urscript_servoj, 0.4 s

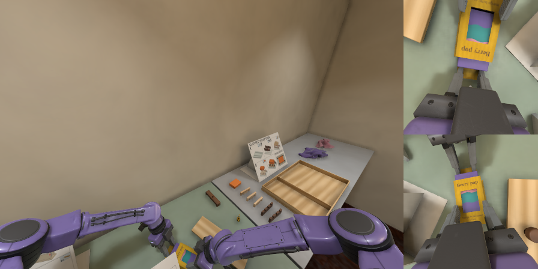R joints 95 25 56 108 -108 -29 37, 447 46 911, 21 54 -82, 93 -36 0, 55. L joints 92 42 59 91 -50 -63 -59, 491 161 880, -13 -32 -94, -93 37 0, 35. Torso joints 834. Base. Camera 141 3 1587, 92 3 -39, 4 -100 0
servoj([1.6607, 0.4315, 0.9822, 1.8879, -1.8834, -0.5130, 0.6520]) # right
rq_move(107) # right
servoj([1.6001, 0.7389, 1.0308, 1.5853, -0.8652, -1.0918, -1.0359]) # left
rq_move(161) # left
set_torso([0.834])
set_base([0.000, 0.000, 0.0000])

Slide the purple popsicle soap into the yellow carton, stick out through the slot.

servoj([1.6577, 0.4234, 0.9783, 1.8789, -1.8765, -0.5137, 0.6476]) # right
servoj([1.6056, 0.7011, 1.0248, 1.6123, -0.8842, -1.0625, -0.9828]) # left
set_base([0.000, 0.000, 0.0003])
